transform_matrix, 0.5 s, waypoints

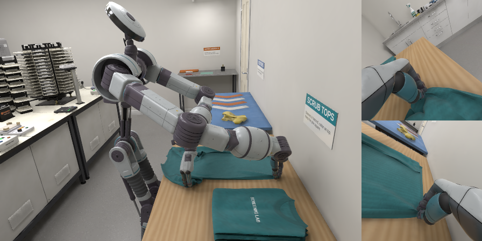R 809 -199 21, 1 1 -100, 37 93 2, 0, tips 21 45 154, 30 63 155, 6 59 153. L 341 -296 24, 0 -1 -100, 0 100 -1, 0, tips 17 -49 153, 30 -58 153, 5 -62 153. Base. Camera 483 -1335 763, -13 93 -35, 99 12 -7
right matrix: -0.928 0.373 0.011 0.809 0.373 0.928 0.013 -0.199 -0.006 0.016 -1.000 0.021; gripper: 0.000; thumb: 0.021 0.045 0.154; index: 0.030 0.063 0.155; middle: 0.006 0.059 0.153
left matrix: -1.000 -0.002 -0.001 0.341 -0.002 1.000 -0.010 -0.296 0.001 -0.010 -1.000 0.024; gripper: 0.000; thumb: 0.017 -0.049 0.153; index: 0.030 -0.058 0.153; middle: 0.005 -0.062 0.153
base: 0.000 0.000 0.000

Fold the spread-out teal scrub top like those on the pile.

right matrix: -0.932 0.362 0.012 0.808 0.362 0.932 0.027 -0.195 -0.001 0.030 -1.000 0.017; thumb: 0.026 0.083 0.136; index: 0.028 0.036 0.142; middle: 0.007 0.050 0.147
left matrix: -1.000 -0.001 -0.001 0.342 -0.001 1.000 -0.011 -0.296 0.001 -0.011 -1.000 0.023; thumb: 0.026 -0.083 0.137; index: 0.028 -0.037 0.143; middle: 0.007 -0.053 0.148
